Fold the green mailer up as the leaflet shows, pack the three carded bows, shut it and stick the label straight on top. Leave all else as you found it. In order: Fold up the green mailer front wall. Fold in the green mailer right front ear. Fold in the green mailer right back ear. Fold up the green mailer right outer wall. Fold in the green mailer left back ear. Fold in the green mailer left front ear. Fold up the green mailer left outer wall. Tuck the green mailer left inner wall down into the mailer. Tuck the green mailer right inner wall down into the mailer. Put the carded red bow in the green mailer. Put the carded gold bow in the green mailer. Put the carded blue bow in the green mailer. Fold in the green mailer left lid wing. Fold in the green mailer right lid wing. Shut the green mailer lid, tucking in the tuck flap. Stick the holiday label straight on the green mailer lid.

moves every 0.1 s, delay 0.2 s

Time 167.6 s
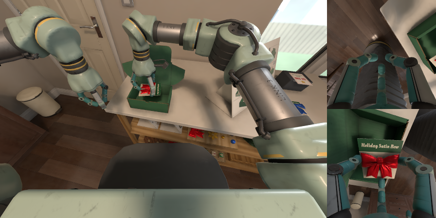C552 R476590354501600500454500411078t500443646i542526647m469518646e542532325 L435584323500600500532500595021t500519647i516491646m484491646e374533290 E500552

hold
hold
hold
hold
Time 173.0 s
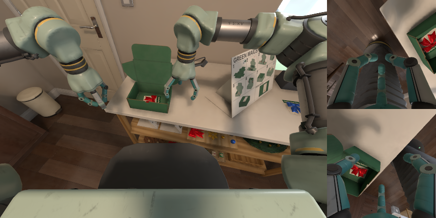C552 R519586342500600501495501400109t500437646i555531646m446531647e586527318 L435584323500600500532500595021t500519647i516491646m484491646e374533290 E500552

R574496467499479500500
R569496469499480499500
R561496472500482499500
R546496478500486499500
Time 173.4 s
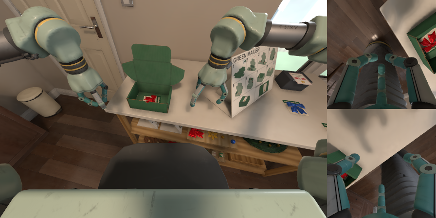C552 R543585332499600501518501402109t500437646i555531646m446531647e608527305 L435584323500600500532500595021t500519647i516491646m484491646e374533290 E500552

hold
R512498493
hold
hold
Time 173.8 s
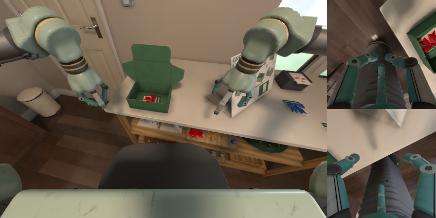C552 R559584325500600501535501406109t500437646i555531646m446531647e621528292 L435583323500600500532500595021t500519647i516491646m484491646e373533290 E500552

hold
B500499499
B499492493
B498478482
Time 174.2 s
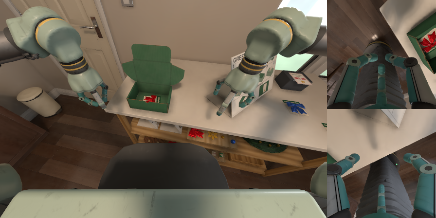C552 R560584325500600500536500407109t500437646i555531646m446531647e622528291 L435584323500600500532500595021t500519647i516491646m484491646e374533290 E500552

B496462469
R508501499 B494449459
B493443454
R503499498500500501500 B493442454
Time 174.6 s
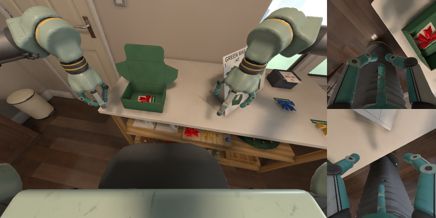C552 R562583325501600500536500407109t500437646i555531646m446531647e626528291 L436584323501600500532500595021t500519647i516491646m484491646e377533291 E500552

B494448458
B495459466
B497475478
B499490491
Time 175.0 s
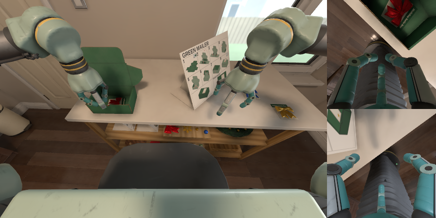C552 R560584324499600500536500407109t500437646i555531646m446531647e620528291 L434583323499600500533501595021t500519647i516491646m484491646e371533290 E500552

hold
hold
hold
hold
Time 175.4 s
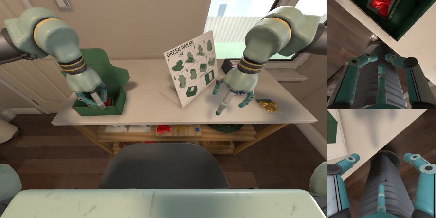C552 R559583325500600500536500407109t500437646i555531646m446531647e620527292 L434583323500600500532500595021t500519647i516491646m484491646e372533290 E500552

hold
hold
hold
hold
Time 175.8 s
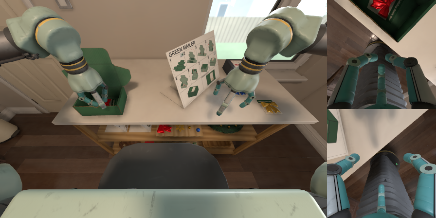C552 R560584325500600500536500407109t500437646i555531646m446531647e622528291 L435583323500600500533500595021t500519647i516491646m484491646e373533290 E500552

R522502505500495500500
R546506511500490500500
R567510516500485500500
R574511517500484500500
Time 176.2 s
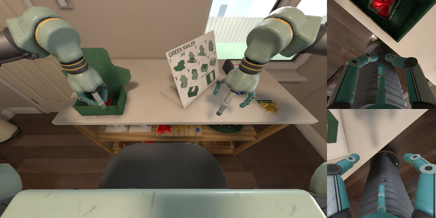C552 R561584325500600500537500407109t500437646i555531646m446531647e623528291 L435584323500600500532500595021t500519647i516491646m484491646e374533290 E500552

R575512518500483500500
R574511518501483499500
R573511518501483499500
R573511518501483499500
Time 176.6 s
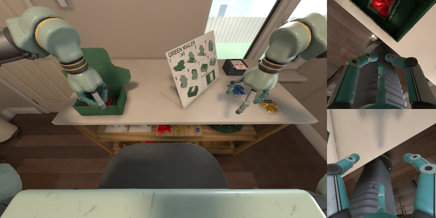C552 R582587331499600500551500414109t500437646i555531646m446531647e631532280 L435583323500600500533500595021t500519647i516491646m484491646e373533290 E500552

R573511518500483499500
R574511518500483499500
R574511518500483499500
R573510518501483499500
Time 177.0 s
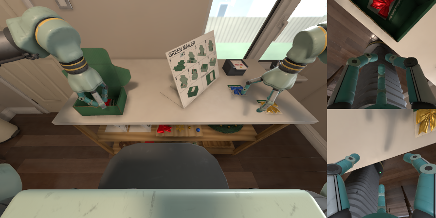C552 R606591338499600500566500425109t500437646i555531646m446531647e635536273 L435583323500600500532500595021t500519647i516491646m484491646e373533290 E500552

R572510518501483499500
R570510517501483499500e491498519
R563509516501485499500e488497524
R552507513501487499500e488501525
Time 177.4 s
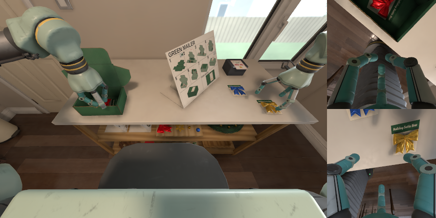C552 R629595344499600500579500439109t500437646i555531646m446531647e635537274 L435583323500600500532500595021t500519647i516491646m484491646e373533290 E500552

R534503508e491502521
hold
hold
hold
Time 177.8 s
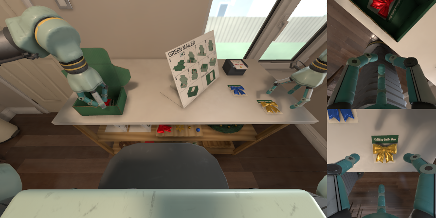C552 R648598349499600500587501451109t500437646i555531646m446531647e632537280 L435583323500600500532500595021t500519647i516491646m484491646e373533290 E500552

hold
R499498499500500499500
R499507499t500497500i502502500m497502500
R499522498
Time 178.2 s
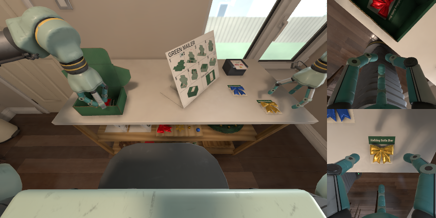C552 R649598349500600500588500452109t500437646i555531646m446531647e631537281 L435583323500600500533500595021t500519647i516491646m484491646e373533290 E500552

R499537497
R499546496500501500500
R499546497
R499540497
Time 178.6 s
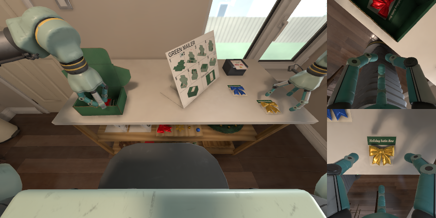C552 R649604349500600500588500452115t500434646i556533646m443533647e632540281 L435583323500600500532500595021t500519647i516491646m484491646e373533290 E500552

R499528498
R499515498
hold
hold
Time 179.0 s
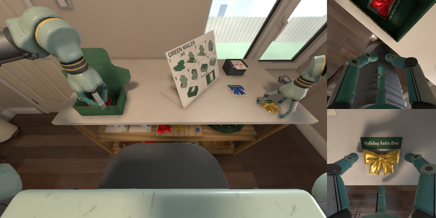C552 R649618349500600499587500451115t500434646i556533646m443533647e632546281 L435583323500600500532500595021t500519647i516491646m484491646e373533290 E500552

R499499499
hold
Rt500507500i496497500m503498500
Rt500514500i489493500m510494500
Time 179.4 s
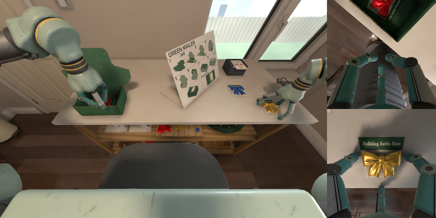C552 R649620349500600500587500451115t500434646i556533646m443533647e632547281 L435583323500600500532500595021t500519647i516491646m484491646e373533290 E500552

Ri489493500m510494500
Ri489494500m510494500
Rt500491500i500500501m510494500
Rt500491500i501500500m510494500
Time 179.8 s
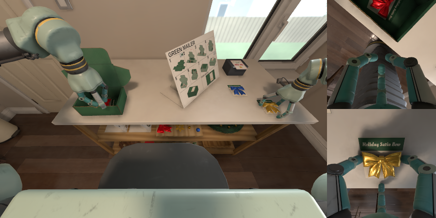C552 R649620349500600500587500451095t500445646i548528646m452528647e632547281 L435583323500600500532500595021t500519647i516491646m484491646e373533290 E500552

Rt500498500i498498500m501500500
R499498499t500508500i490494499m504498499
Rt500514500i485491499m508495499
Rt500512500i487492499m510494499
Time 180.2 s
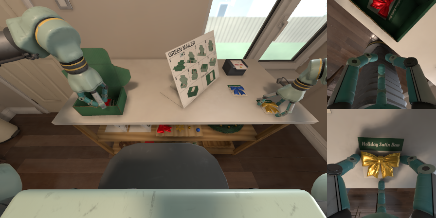C552 R649620349500600500587500451091t500440647i546527647m460523647e632547281 L435583323500600500532500595021t500519647i516491646m484491646e373533290 E500552

Rt500512500i488489499m509495499
Rt500512499m506497499
Ri490488498m504498499
Ri490487498
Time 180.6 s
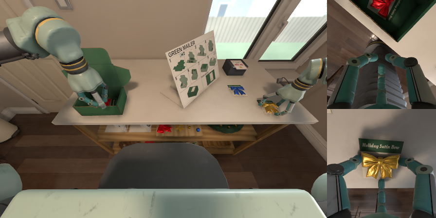C552 R649620349500600500587500451080t500444647i541527647m466519646e632547281 L435583323500600500532500595021t500519647i516491646m484491646e373533290 E500552

hold
hold
Ri491486498m503499500
hold
hold
Rt500511500i491485498m503500500
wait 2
R499485499
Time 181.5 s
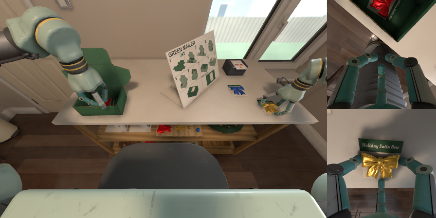C552 R649620349500600500587500451079t500444646i541527647m467519646e632547281 L435583323500600500532500595021t500519647i516491646m484491646e373533290 E500552

R499469499
R499448499i490487498m503498499
R496435498i491486498m501499500
R483431495500503500500
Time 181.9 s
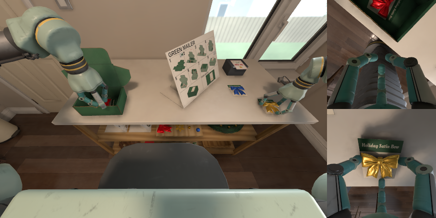C552 R649617349500600500587500451079t500444647i542526647m469519646e632546281 L435583323500600500532500595021t500519647i516491646m484491646e373533290 E500552

R467436491500507500500
R448452486500511500500
R435469483500514500500
R426483480499516500500
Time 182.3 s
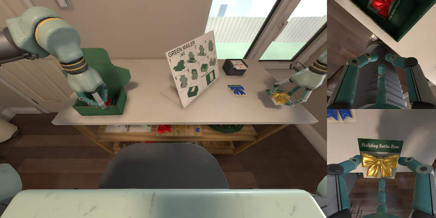C552 R645597348500600500586500449078t500444647i542526647m469519646e633537278 L435583323500600500533500595021t500519647i516491646m484491646e373533290 E500552

R423489479499517500500
R421491479499518501500
R421492479500518501500e497496505
R420493479500518501500e494494511
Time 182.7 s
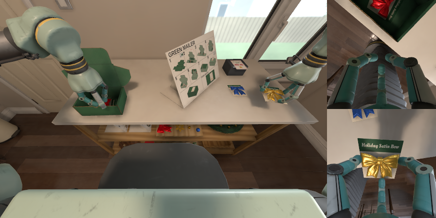C552 R624589342501600500577499436078t500444647i542526647m469519646e635535273 L435583323500600500532500595021t500519647i516491646m484491646e373533290 E500552

R421493479500517501500e490491517
R421493479500517501500
R421493479499517501500
R421493479500518501500
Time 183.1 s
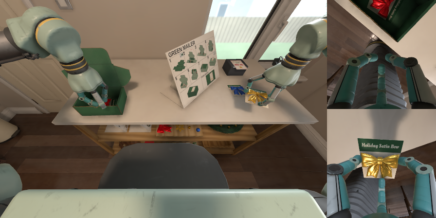C552 R599587336501600501563500422078t500444647i542526647m469519646e634533274 L435583323500600500532500595021t500519647i516491646m484491646e373533290 E500552

R422493479500517501500
R430494481500516501500
R440494484499513501500
R460496489499509501500
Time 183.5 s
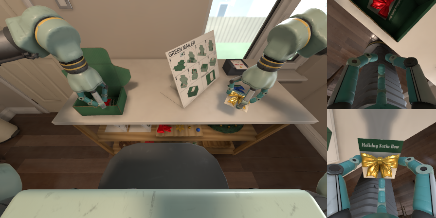C552 R574584329501600501547500412078t500444647i542526647m469519646e628530284 L435583323500600500532500595021t500519647i516491646m484491646e373533290 E500552

hold
hold
hold
hold
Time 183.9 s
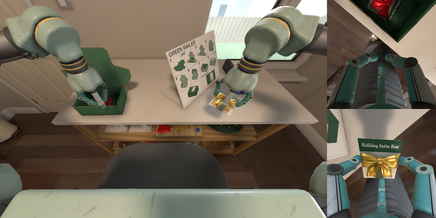C552 R559583325501600500536500407078t500444647i542526647m469519646e621528292 L435583323500600500532500595021t500519647i516491646m484491646e374533290 E500552

hold
B500500504
B501503515
B501506531
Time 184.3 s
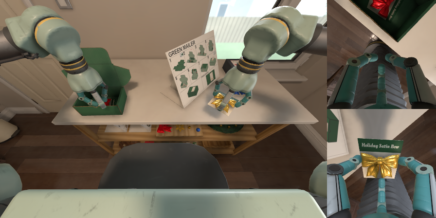C552 R559583325500600500536500407078t500444647i542526647m469519646e621528293 L435583323500600500533500595021t500519647i516491646m484491646e373533290 E500552

R498498499 B502509547
B502511560
B502513568
B502514572
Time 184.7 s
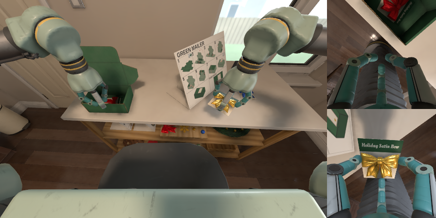C552 R559584325500600500536500407078t500444647i542526647m469519646e620528293 L435583323499600500532500595021t500519647i516491646m484491646e373533290 E500552

B502514572
B502513568
B502511559
B502509546
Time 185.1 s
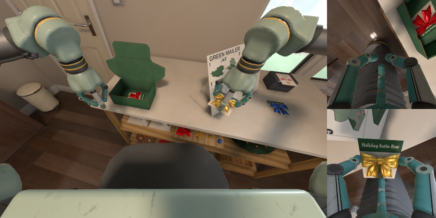C552 R559583325500600500536500407078t500444647i542526647m469519646e621528292 L435583323500600500532500595021t500519647i516491646m484491646e374533290 E500552

B501506530
B500503514
hold
Rm502500499
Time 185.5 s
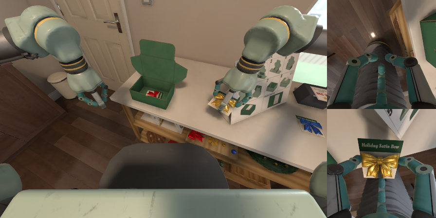C552 R559583325500600500536499407078t500444647i542526647m469519646e622528293 L435583323500600500533500595021t500519647i516491646m484491646e374533290 E500552

hold
hold
hold
hold
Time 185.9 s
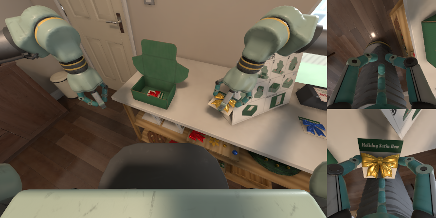C552 R559583325500600500536500407078t500444647i542526647m469519645e621528293 L435583323500600500533500595021t500519647i516491646m484491646e373533290 E500552

hold
hold
R477501511500509500500
R453503524500518500500
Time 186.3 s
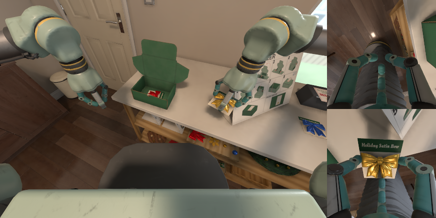C552 R559583325500600500536500407079t500444647i542526647m469519645e621528293 L435583323500600500532500595021t500519647i516491646m484491646e374533290 E500552

R432504535500525500500
R424505539500528500500
R423505538501528500500
R423505537501529500500
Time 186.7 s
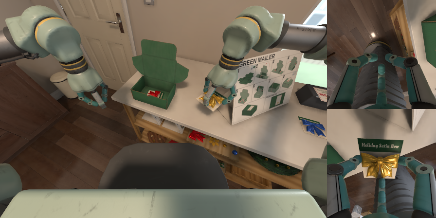C552 R545584332500600499518499402079t500444647i543526647m469519645e612527302 L435583323500600500532500595021t500519647i516491646m484491646e373533290 E500552

R424505537501529500500
R425505538501529501500
R425505538501529501500
R425505538501529501500
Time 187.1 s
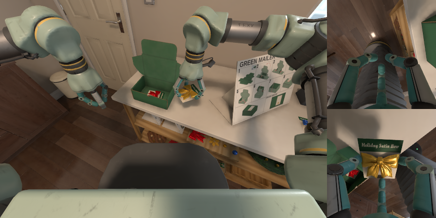C552 R520586345501600499486499401079t500444647i543526647m469519645e589528318 L435583323500600500533500595021t500519647i516491646m484491646e374533290 E500552

R425505538501528500500
R427505537501528500500
R434504533501525500500m500499500
R445503528501521501500
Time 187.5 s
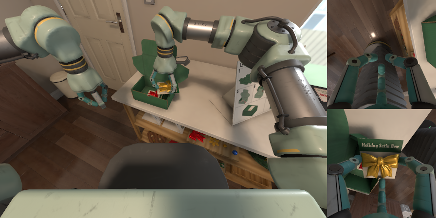C552 R496588357501600499456499410079t500444647i543526647m469519645e563531325 L435583323500600500532500595021t500519647i516491646m484491646e374533290 E500552

R465501518501514501500
hold
hold
hold
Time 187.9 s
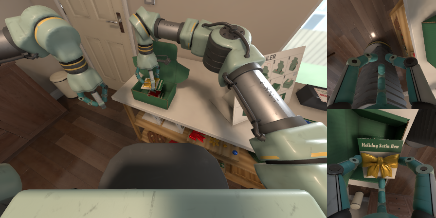C552 R479590365500600499437499422079t500444647i542526647m469519645e538533325 L435583323500600500532500595021t500519647i516491646m484491646e374533290 E500552

Ri490487498m502498500
R501499499501500500500
Rm501499500
hold
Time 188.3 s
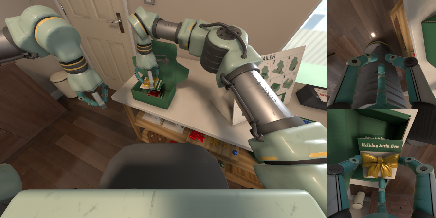C552 R478590366500600500436500423078t500444647i542526647m469518645e536534325 L435583323500600500533500595021t500519647i516491646m484491646e374533290 E500552

hold
R506509508
R509519515
R509532515
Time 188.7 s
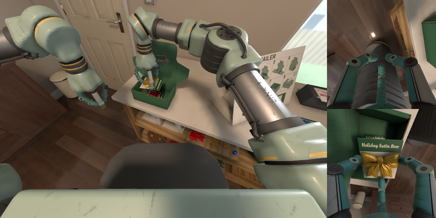C552 R478590366500600500436500423078t500444647i542526647m469518646e536534325 L435583323500600500532500595021t500519647i516491646m484491646e374533290 E500552

R506538509
R503543503
R502543500
R502539499
